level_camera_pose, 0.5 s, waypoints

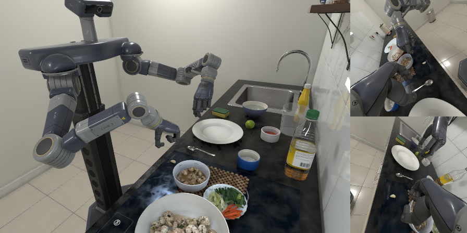R -44 456 666, 0 100 0, 82 0 57, 17, tips 17 25 106, 17 70 108, 6 44 74, -10 40 66, -21 39 60. L 99 391 828, 0 100 -1, 41 1 91, 39, tips 15 -18 124, 24 -70 125, 6 -73 125, -10 -40 66, -22 -39 60. Camera 1489, -1 44 90, 100 3 0
R489614417500600500582500557017t500500500i500500500m500500500r500500500l500500500 L525598457500600499541501591039t500500500i500500500m500500500r500500500l500500500

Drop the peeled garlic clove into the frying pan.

R493627423500600500564500577017r500500501l501500500 L522609455499600500573501569022t500491500i500510500m500510500
